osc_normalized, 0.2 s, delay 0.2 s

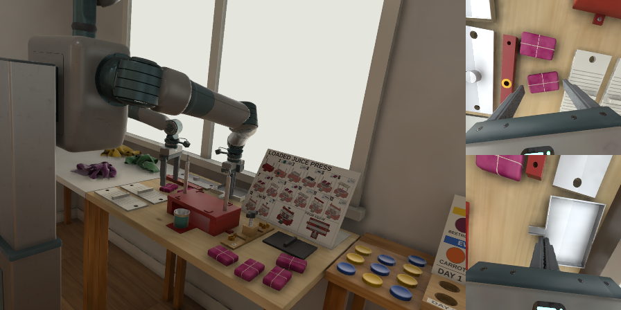R 733 -62 19, 0 0 -100, 99 12 0, 2. L 572 186 47, 0 0 -100, -95 -32 0, 102. Base. Camera -417 -927 542, 78 59 -22, 62 -77 11

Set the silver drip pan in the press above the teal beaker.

[0.000, 0.001, 0.031, 0.000, 0.000, 0.000, 1.00, 0.000, 0.000, 0.000, 0.000, 0.000, 0.000, -0.60, 0.000, 0.000, 0.000]
